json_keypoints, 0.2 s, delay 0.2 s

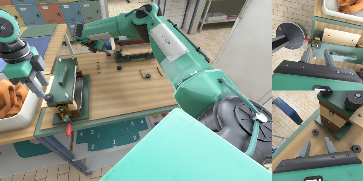R 811 -431 75, 20 -58 -79, -94 -33 0, 48. L 554 -42 210, 1 0 -100, 86 -51 1, 44. Base. Head -44 47. Camera 114 -57 534, 49 -47 -74, -69 -72 0
{"right": {"points": [786.8, -362.0, 170.1, 843.0, -419.8, 74.9, 778.5, -442.6, 75.2]}, "left": {"points": [552.2, -42.4, 330.3, 581.1, -58.5, 210.7, 526.4, -25.8, 210.0]}, "base": [0.0, 0.0, 0.000], "head": [-0.761, 0.823]}

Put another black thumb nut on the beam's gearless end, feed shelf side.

{"right": {"points": [795.9, -376.4, 155.8, 855.2, -435.6, 63.3, 791.2, -459.8, 63.1]}, "left": {"points": [552.1, -41.6, 330.7, 580.8, -57.9, 211.0, 526.2, -25.1, 210.5]}}
